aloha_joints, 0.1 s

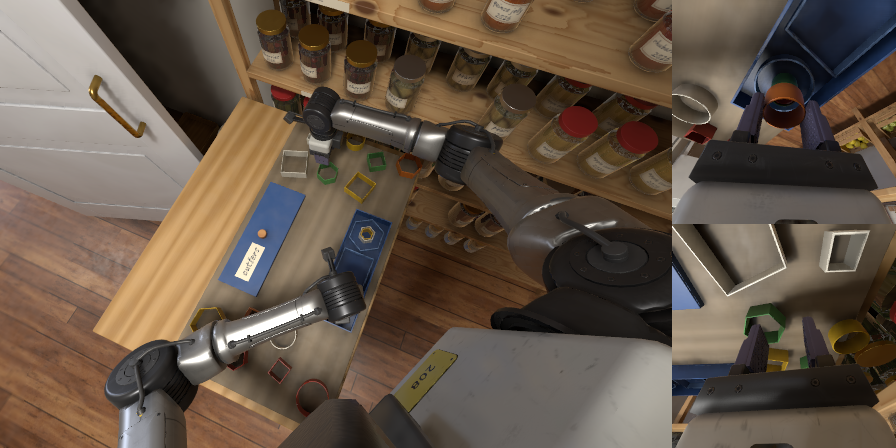R joints 39 36 -47 76 51 -87 -6, 554 -315 82, -1 0 -100, 53 -85 -1, 44. L joints 49 6 -105 112 46 -91 74, 221 -68 88, 0 0 -100, -61 -80 0, 47. Torso joints 534. Base. Camera 199 -35 794, 23 -21 -95, -67 -74 0
[0.860, 0.103, -1.826, 1.957, 0.799, -1.580, 1.294, 0.50, 0.672, 0.624, -0.822, 1.327, 0.885, -1.510, -0.109, 0.47, 0.534, 0.000, 0.000, 0.000]

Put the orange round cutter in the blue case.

[0.860, 0.104, -1.826, 1.959, 0.799, -1.580, 1.295, 0.36, 0.765, 0.543, -0.813, 1.099, 0.871, -1.468, -0.165, 0.47, 0.534, 0.000, 0.000, 0.000]
